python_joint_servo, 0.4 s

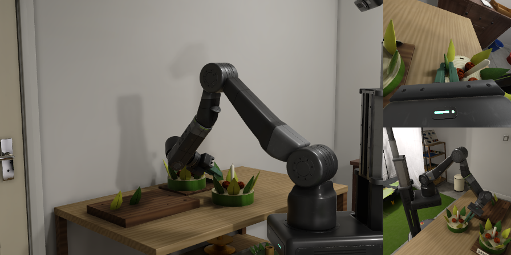R joints 45 60 79 -53 78 -64, 278 -516 96, -77 -34 -54, -58 72 37, 9. Torso joints 450. Base. Camera 536 1431 533, -8 -99 -13, -100 8 -1
arm.servo_j([0.779, 1.044, 1.384, -0.927, 1.358, -1.124])
arm.gripper.move(0.009)
torso.move(0.450)
base.move(0.000, 0.000, 0.000)

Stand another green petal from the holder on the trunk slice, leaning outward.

arm.servo_j([0.779, 1.059, 1.383, -0.930, 1.349, -1.112])
arm.gripper.move(0.008)
